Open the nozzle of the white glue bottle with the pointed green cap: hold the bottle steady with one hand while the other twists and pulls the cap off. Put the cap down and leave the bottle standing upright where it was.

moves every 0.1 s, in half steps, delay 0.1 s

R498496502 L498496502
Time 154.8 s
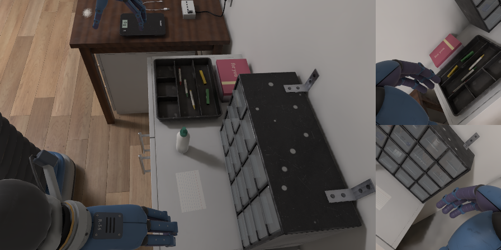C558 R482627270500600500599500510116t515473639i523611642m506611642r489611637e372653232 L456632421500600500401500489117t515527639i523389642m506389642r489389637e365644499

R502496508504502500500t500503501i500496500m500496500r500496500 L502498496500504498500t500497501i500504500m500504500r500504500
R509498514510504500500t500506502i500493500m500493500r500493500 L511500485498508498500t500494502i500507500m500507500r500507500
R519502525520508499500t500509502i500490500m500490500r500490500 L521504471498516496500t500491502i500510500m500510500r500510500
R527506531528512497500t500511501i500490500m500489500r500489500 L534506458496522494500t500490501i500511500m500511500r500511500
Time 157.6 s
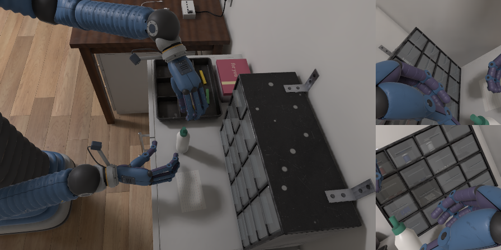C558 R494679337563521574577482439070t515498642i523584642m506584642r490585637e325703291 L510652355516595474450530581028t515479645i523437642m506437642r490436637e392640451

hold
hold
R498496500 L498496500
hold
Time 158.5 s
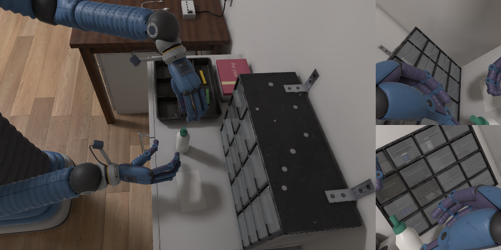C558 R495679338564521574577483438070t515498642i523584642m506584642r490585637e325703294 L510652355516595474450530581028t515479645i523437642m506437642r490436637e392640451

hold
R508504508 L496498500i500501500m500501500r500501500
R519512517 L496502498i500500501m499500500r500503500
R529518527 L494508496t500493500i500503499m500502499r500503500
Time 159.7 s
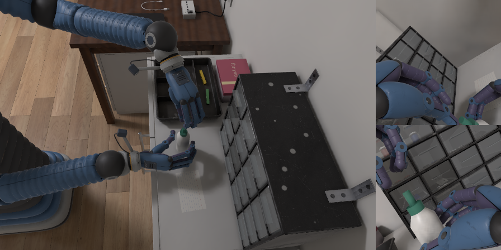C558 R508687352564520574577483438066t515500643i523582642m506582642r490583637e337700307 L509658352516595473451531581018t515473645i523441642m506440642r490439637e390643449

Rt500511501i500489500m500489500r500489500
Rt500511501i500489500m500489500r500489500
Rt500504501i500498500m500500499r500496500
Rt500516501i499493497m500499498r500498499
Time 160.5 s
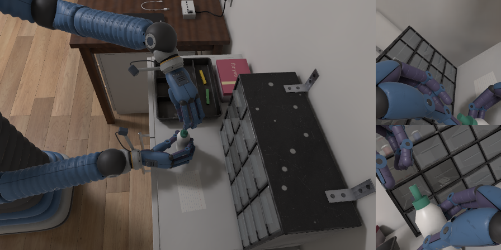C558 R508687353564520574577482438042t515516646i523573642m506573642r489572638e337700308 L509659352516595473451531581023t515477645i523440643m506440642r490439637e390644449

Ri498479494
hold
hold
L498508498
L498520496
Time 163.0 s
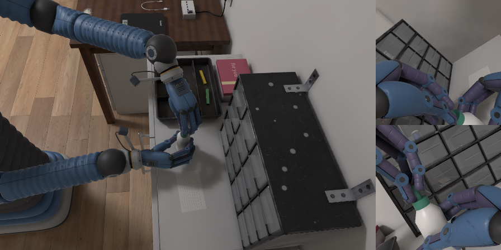C558 R508687353564520574577482438039t515518646i523572643m506573642r489572638e337700308 L509667351516595474450531581004t515468644i523450642m506448642r490454637e388647447

hold
hold
L498498500500486500500t501484498
L496496498500470500500
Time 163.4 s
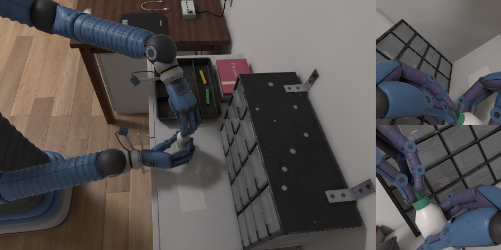C558 R508687353564520574577483438039t515518646i523572643m506573642r489572638e337700308 L509667351516595474450531581003t515468644i524450642m506449642r490455637e388647447

L494496498500462500500
L494494498498462500500e488518499
L496490498498464500500
L496488498500466500500
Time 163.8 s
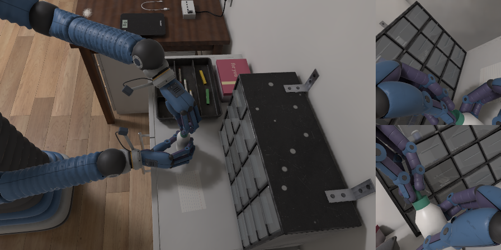C558 R508687353564520574577483438039t515518646i523572643m506573642r489572638e337700307 L508667350522595479430531564003t513467644i524451642m507449643r490455637e386650449

L496484498500470498500
L496480498500474498500
L498478498500480498500
L498478500500484500500
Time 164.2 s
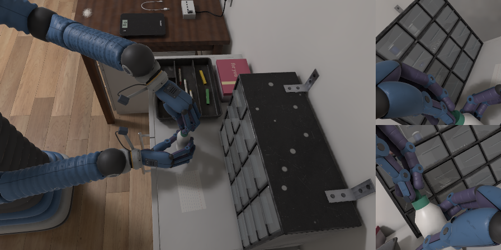C558 R508686353564520574577482438039t516518646i523573643m506573642r489572638e337700307 L508666350526595484418531548003t512468644i523452642m507448643r490455637e384654446

Lt505483499i498507497
Rt498523498m499490497r501494499
L498486500500500498500t505482499i498508497m499508496
Lr500502500
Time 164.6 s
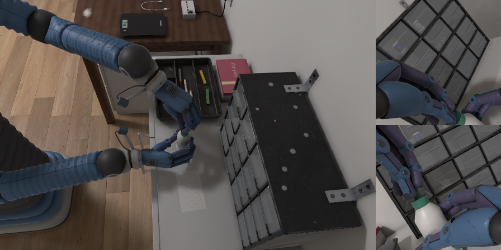C558 R508686353564520574577482438040t516518646i524573643m506573642r490572638e337699307 L509665350527595485416530544003t514467644i524452642m507448643r490455637e383655444

hold
L496490502t501480497i497508496m500509495
L496490502t501479497i497508496
L498488502i497510495m500510495
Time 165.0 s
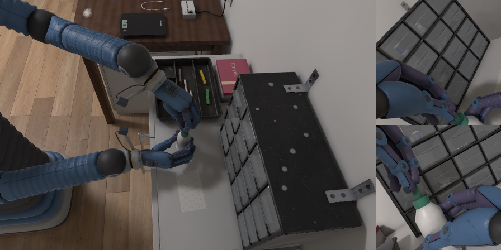C558 R508686353564520574577482438041t516517646i523573643m506573643r490572638e337700307 L508664350527595485416531544000t515464644i523454642m506449643r490457637e383655444

L498484502t501479497m500509496
Rt497523499 L498484502
hold
Li497512494m500510495r500501500
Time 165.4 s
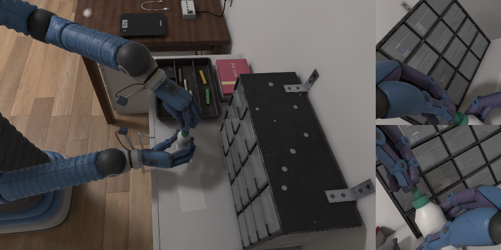C558 R508686353564520574577482438041t516517646i523573643m506573643r490572638e337699308 L508662350527595485416531544000t514462644i523454642m506450644r490457637e384654444

Lt503482497i497512495m500507497r500497500
hold
hold
Lt503481496
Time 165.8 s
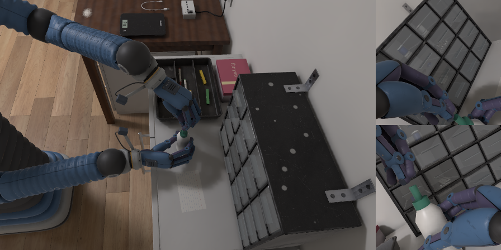C558 R508687353564520574577482438041t514517645i523573643m505573643r490573639e337700308 L508662350527595485416531544000t513460644i522455642m506452642r490454637e384654444

hold
L498496502500504500500t503482497
L498496502500516500500t502492500i499503497m500501498r500495500
Rt501524499i498480494m500490497 L500496504500528500500t501508501i501492499m500492499r500489500
L500496506500534500500t501517500i502485500m499489500r500490499
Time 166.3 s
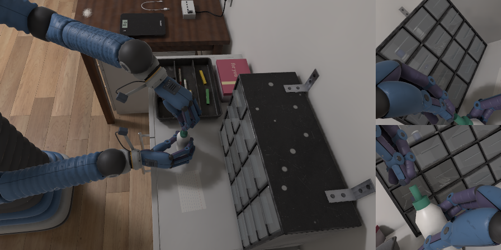C558 R508687353564520574577482438041t514517645i523573643m505573643r490573639e337700308 L508662350526595483419531550000t514461644i522453642m506452642r490452637e384653445

L500494506500538500500t500517500m499489501r500490500
L500496504500538500500t500511500i500492501
L500496504498538500500
L500500504498534500500t501501500i499500500m501500499
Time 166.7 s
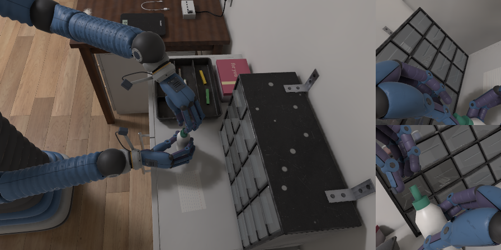C558 R508687353564520574577482438042t514516645i523573643m506573643r490573639e337700308 L508662351521595478436531570022t514476644i524440642m505440643r490440637e387648449

L500504504500528500500
L500510502500520500500
L498514500500512500500
L498518500
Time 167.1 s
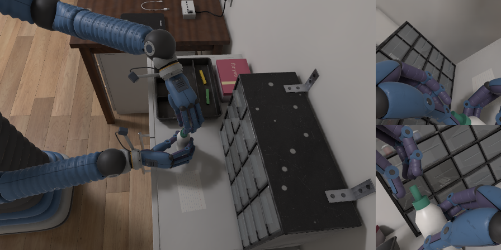C558 R508687353564520574577482438042t514516645i523573643m506573643r490573639e337700308 L509664351516595474450531581022t515476644i523440642m506440642r490440637e389645449

Rt502524499 L498516500
L498512502
L496506502
hold
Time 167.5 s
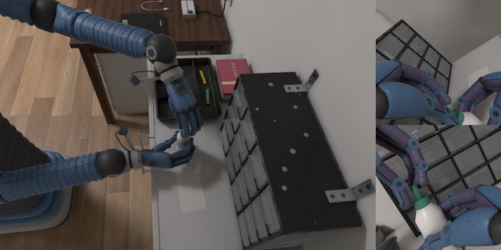C558 R508687353564520574577482438042t515516645i523573643m506573643r490573639e337700308 L509668351516595474451531581022t515476644i523440642m506440642r490440637e389646448

L498496500
Lt500499500i500501500r500501500
Lt500496500i500505500m500504501r500504500
Lt500495500i500505500r500505500
Lt500495500i500506500m500505500r500505500
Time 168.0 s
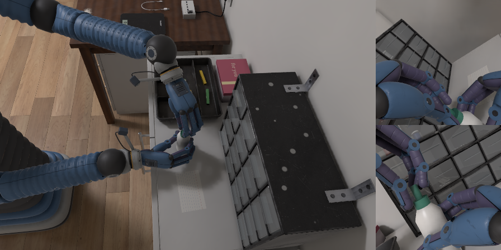C558 R508687353564520574577482438042t515516645i523573643m506573643r490573639e337700307 L509668351516595474451531581020t515475644i523441642m506441642r490441637e389646448

Lt500501500i500506500m500506500r500505500
Lt500501500i500501500m500506500r500505500
Lt500498500i499502499m500501499r500505500
Lt500489500i499504498m500500498r500504500
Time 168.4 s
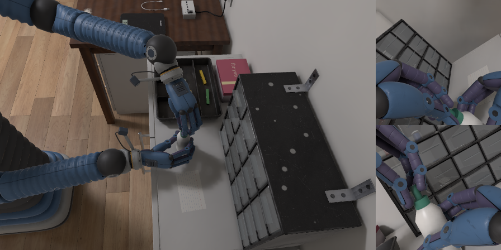C558 R508687353564520574577482438042t515516645i523573643m506573643r490573639e337700308 L509668351516595474451531581013t515475644i523447643m506447643r490448637e389646448

Lt501479499i498510496m500502497
Lt502470497i498514494m499507497
Li497514494m499507497
Lt502475496i497516493m499510496r500502500
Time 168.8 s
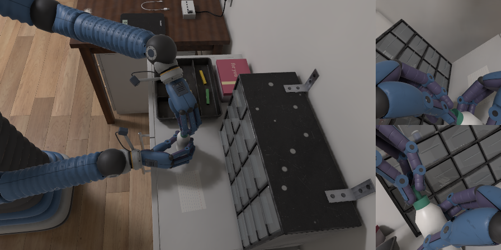C558 R508687353564520574577482438042t515516645i523573643m506573643r490573638e337700307 L508668351516595474451531581004t515466644i523448642m506446642r490451637e389646448

Li497514494m500513495r500503500
Lr500503500
Lt502476496i498507498m500517493r500504500
hold
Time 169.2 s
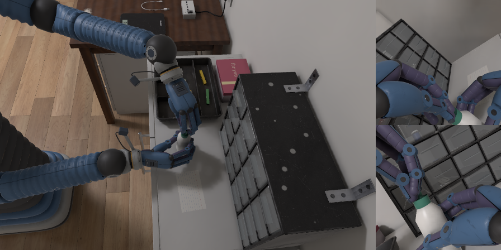C558 R508687353564520574577482438042t516516645i523573643m506573643r490572638e337700307 L508668351516595474451531581000t515463644i522457639m505445643r490454637e389646448

hold
Lt502475495i498510495m501513494r500501500
L498498500500496500500
L496498500500484500500
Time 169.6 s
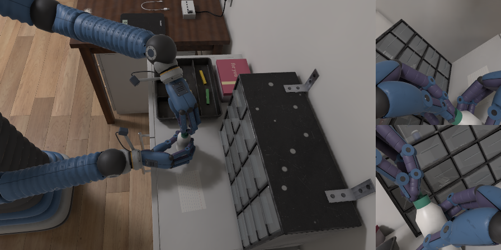C558 R508687353564520574577483438042t516516645i523573643m506573643r490572638e337700307 L508668351516595474451531581000t515462644i522457640m505447644r490457638e389646448

L496498498498472500500t502475495i497510495m500514494r500501500
L494494498498470500500t503477495i497511496m500511497
L494492498500472500500
Rt498522500i498478494r500493498 L496490498500476500500i496511496m500511496
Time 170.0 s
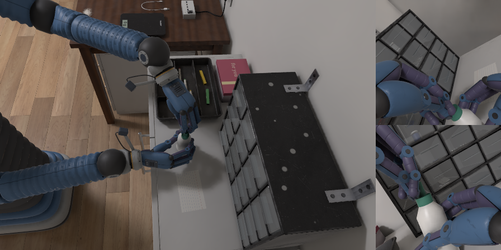C558 R508687353564520574577483438041t517517645i523574643m506573643r490572638e337700307 L508668351520595476438531572000t514456643i523459640m506453642r490458638e387649450

L496486498500480498500t503476494i495511495m499511495
L498486498500484498500t503476494i496512494
Rt497522499 L498486498500488500500i497513493
L498488500500492500500
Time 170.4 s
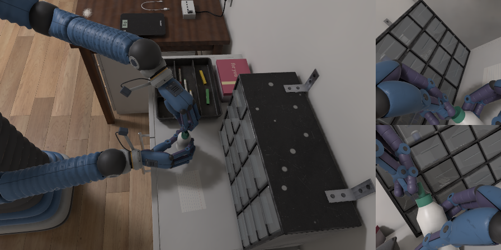C558 R508687353564520574577483438040t517518646i522574643m505573643r489571638e337700307 L508666351523595479428531562000t513456643i522460641m504454643r490458638e385651449

L496490500500494500500t503476494i494509495m501510495
Li496511494m501511495
Rt496522499m501490498 Lt504479495i497511495m501510496
L498496500t503485497i497509496m500509496
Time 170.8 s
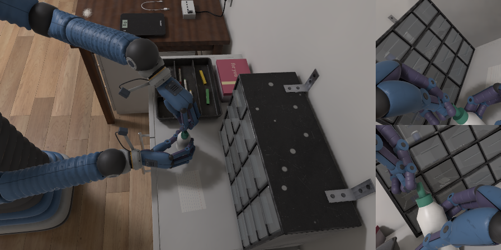C558 R508687353564520574577483438041t517518646i522574643m505573643r489571638e337700307 L508665351524595481425531559000t514454643i522460641m505455643r490458638e385651448

Lt501491498i496504499m500507497
R498496500500500500500 Lt500496499i497502499m500505498
Lt501498499i499502499
Lt502498499m499504499
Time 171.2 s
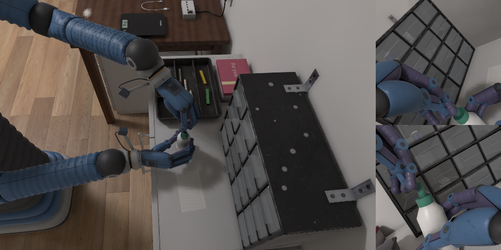C558 R508687353564520574577483438041t516518645i522574643m506573644r489572639e337700308 L508665351524595481425531559000t515455643i523460642m506456643r490458638e385651448

L498496502t502498498i500503499
hold
L498492502
L498482500t501497499
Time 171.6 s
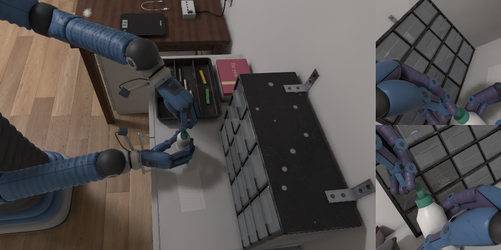C558 R508687353564520574577483438041t515517645i522574643m506573644r489572639e337700307 L508665351524595481425531559000t515456642i525460642m504457643r490458638e385651449

L498474502500504500500t500507501i499495501m501497500r500496500
R498496502498500500500 L500470504500514500500
R498496504494500500500 L500474506500522500500i499496500m501498499
R498498506490500498500 L502482508500528500500
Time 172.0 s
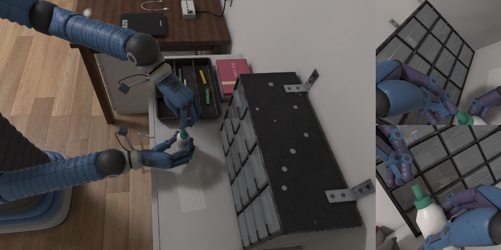C558 R508687353564520574577483438041t514517645i523573643m506573644r489572639e337700308 L508661351523595480428531562000t515456642i524457642m505455643r490455637e386649449

R498498508488500497500 L502490508500532500500t500507501i499499500m501500499
R498498508488500499500 L504494508500532500500i499499500
R498498506488500499500 L502494506498526500500
R498498504492500498500 L500496504498518500500i500499500m500500501
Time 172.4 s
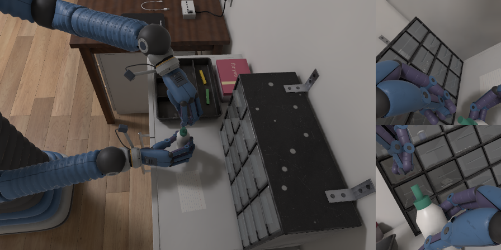C558 R508687354564525572576477440041t513517645i523573643m506573644r489573639e337700308 L509659352518595476443531577000t515455642i524456642m505454642r490454638e389644451

R498498504496500498500t501523499i498480494m499490496 L498496504500510500500t499508500i501499501
R498498502498500500500 L498496502m499500501
Li501499501
Lt499508499i501498501
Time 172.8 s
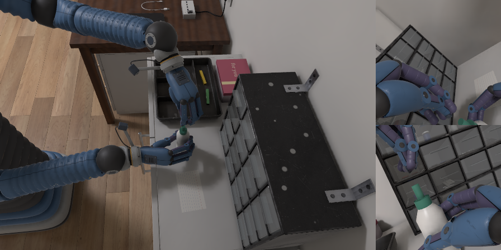C558 R508687355565528571576474441042t514516645i522573643m506573643r489572639e337700309 L509659353516595474450531581000t515455642i524456642m505455643r490454638e390643450

Lt499508499m499498501
Lt498508499i502498501
Li502498501
hold
Li501498501
Lm499499501
Li501498502
hold
Lm500499501
hold
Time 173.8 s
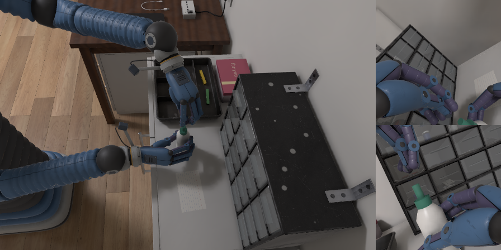C558 R508687355565528571576474441042t514516645i522573643m505573643r489572639e337700309 L509659353516595474450531581000t515455642i527454645m503454644r490454638e390643450

hold
Li499500500
Rt501524500i499481495m500490497 Li499500499
hold
hold
Lt499509499
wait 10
Li501501500m498498501
Lt498513499i501496501m498499501
Lt498525501i501477505m499507490r500507494
Lt495552500i499457505m500514470r502518474
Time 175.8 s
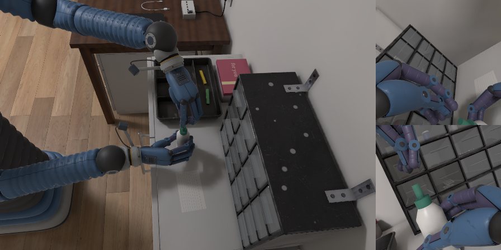C558 R508687355565528571576474441040t515518646i523573643m506573643r489572639e337700309 L509659353516595474450531581000t515455642i527453644m502453644r489454638e390643450

Lt497565496i492446500m502511450r502518451
Lt496555491i491460496m500501454r502508449
Lt503526495i493481496m499497475r500497464
Lt503509497i495491496m500496491r500497485
